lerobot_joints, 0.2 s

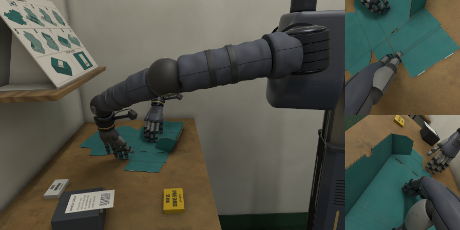R joints 55 27 -61 58 96 -70 -78, 584 -138 16, 2 2 -100, -6 100 2, 90, tips 15 -7 124, 21 99 125, 4 98 125, -12 100 122, -28 98 106. L joints 82 19 -111 47 112 -60 -61, 632 186 36, -4 41 -91, -11 90 41, 27, tips 55 -104 74, 27 -144 97, 4 -148 108, -18 -145 97, -40 -123 85. Torso joints 724. Base. Camera 174 928 487, 28 -91 -31, -96 -29 -4
{"right_j1.pos": 54.5, "right_j2.pos": 27.2, "right_j3.pos": -60.8, "right_j4.pos": 58.0, "right_j5.pos": 95.7, "right_j6.pos": -70.1, "right_j7.pos": -78.0, "right_grip.pos": 94, "right_thumb_x.pos": 14.7, "right_thumb_y.pos": -6.7, "right_thumb_z.pos": 124.1, "right_index_x.pos": 21.0, "right_index_y.pos": 98.5, "right_index_z.pos": 125.2, "right_middle_x.pos": 3.8, "right_middle_y.pos": 97.7, "right_middle_z.pos": 125.3, "right_ring_x.pos": -12.4, "right_ring_y.pos": 99.5, "right_ring_z.pos": 121.7, "right_little_x.pos": -27.9, "right_little_y.pos": 97.7, "right_little_z.pos": 105.8, "left_j1.pos": 81.7, "left_j2.pos": 19.0, "left_j3.pos": -111.3, "left_j4.pos": 47.3, "left_j5.pos": 112.5, "left_j6.pos": -60.3, "left_j7.pos": -60.7, "left_grip.pos": 28, "left_thumb_x.pos": 55.1, "left_thumb_y.pos": -104.1, "left_thumb_z.pos": 74.0, "left_index_x.pos": 26.6, "left_index_y.pos": -143.6, "left_index_z.pos": 96.6, "left_middle_x.pos": 4.4, "left_middle_y.pos": -148.3, "left_middle_z.pos": 107.6, "left_ring_x.pos": -17.8, "left_ring_y.pos": -144.7, "left_ring_z.pos": 97.3, "left_little_x.pos": -40.4, "left_little_y.pos": -123.3, "left_little_z.pos": 84.7, "t1.pos": 723.8, "forward.pos": 0.0, "left.pos": 0.0, "turn_left.pos": 0.0}

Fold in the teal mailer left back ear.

{"right_j1.pos": 54.0, "right_j2.pos": 25.6, "right_j3.pos": -61.0, "right_j4.pos": 53.7, "right_j5.pos": 96.3, "right_j6.pos": -70.7, "right_j7.pos": -81.4, "right_grip.pos": 78, "right_thumb_x.pos": 10.0, "right_thumb_y.pos": 7.8, "right_thumb_z.pos": 125.8, "right_index_x.pos": 21.0, "right_index_y.pos": 98.1, "right_index_z.pos": 125.1, "right_middle_x.pos": 5.7, "right_middle_y.pos": 92.9, "right_middle_z.pos": 126.2, "right_ring_x.pos": -12.5, "right_ring_y.pos": 99.5, "right_ring_z.pos": 121.7, "right_little_x.pos": -28.2, "right_little_y.pos": 99.9, "right_little_z.pos": 105.1, "left_j1.pos": 77.3, "left_j2.pos": 21.1, "left_j3.pos": -106.1, "left_j4.pos": 44.1, "left_j5.pos": 117.7, "left_j6.pos": -58.2, "left_j7.pos": -69.4, "left_grip.pos": 32, "left_thumb_x.pos": 55.3, "left_thumb_y.pos": -103.7, "left_thumb_z.pos": 74.1, "left_index_x.pos": 26.6, "left_index_y.pos": -143.7, "left_index_z.pos": 96.5, "left_middle_x.pos": 2.4, "left_middle_y.pos": -157.3, "left_middle_z.pos": 97.6, "left_ring_x.pos": -17.7, "left_ring_y.pos": -144.7, "left_ring_z.pos": 97.2, "left_little_x.pos": -40.4, "left_little_y.pos": -123.0, "left_little_z.pos": 84.1, "t1.pos": 722.2, "forward.pos": 0.0, "left.pos": 0.0, "turn_left.pos": 0.0}
